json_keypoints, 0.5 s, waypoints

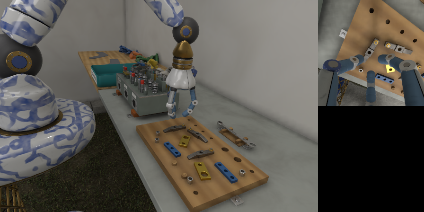R 481 -78 72, -1 1 -100, 0 -100 -1, 33, tips 0 -24 147, 21 12 147, -21 12 147. Base. Camera 163 -577 354, 41 82 -41, 90 -43 4
{"arm": {"points": [482.2, -79.0, 192.0, 481.0, -51.9, 72.1, 481.0, -104.6, 71.8], "thumb": [0.0, -24.4, 146.9], "index": [20.8, 12.1, 146.9], "middle": [-21.3, 12.2, 146.7]}, "base": [0.0, 0.0, 0.000]}

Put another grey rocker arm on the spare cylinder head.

{"arm": {"points": [481.5, -77.8, 136.4, 480.1, -51.8, 16.4, 480.0, -104.6, 16.5], "thumb": [0.0, -24.4, 146.2], "index": [21.7, 11.5, 146.9], "middle": [-21.3, 12.3, 146.7]}, "base": [-0.1, 0.1, 0.000]}
